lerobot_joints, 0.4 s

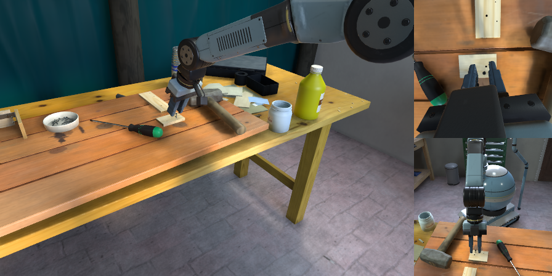R joints -53 64 -1 50 1 40 0, 753 790 40, 27 36 -90, 80 -60 0, 23. Camera -46 594 437, 85 10 -52, 13 -99 4
{"j1.pos": -53.4, "j2.pos": 64.0, "j3.pos": -0.7, "j4.pos": 49.8, "j5.pos": 0.7, "j6.pos": 39.8, "j7.pos": -0.3, "grip.pos": 25}

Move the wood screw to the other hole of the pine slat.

{"j1.pos": -53.4, "j2.pos": 64.2, "j3.pos": -0.7, "j4.pos": 49.8, "j5.pos": 0.7, "j6.pos": 39.5, "j7.pos": -0.4, "grip.pos": 25}
